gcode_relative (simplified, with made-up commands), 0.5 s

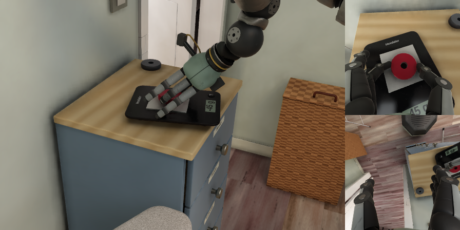R 477 -293 237, 0 0 -100, 0 100 0, 126, tips 0 -75 145, 23 74 147, 0 74 147, -23 74 147. L 538 6 41, 68 5 -73, 2 -100 -5, 53, tips 0 39 145, 23 -78 145, 0 -31 146, -23 -80 144. Camera 100 757 479, 44 -75 -50, -85 -52 4

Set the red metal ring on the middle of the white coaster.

T1 G91 G1 X0.1 Y0.1 Z0.0
T2 G91 G1 X0.5 Y0.0 Z0.9 A0.0 B0.0 C0.0 S57.0
T2 M100 (thumb) 0.0 17.4 2.5
T2 M100 (index) 0.0 -1.8 -0.9
T2 M100 (middle) 0.0 -20.8 5.1
T2 M100 (ring) 0.0 -1.7 -0.8
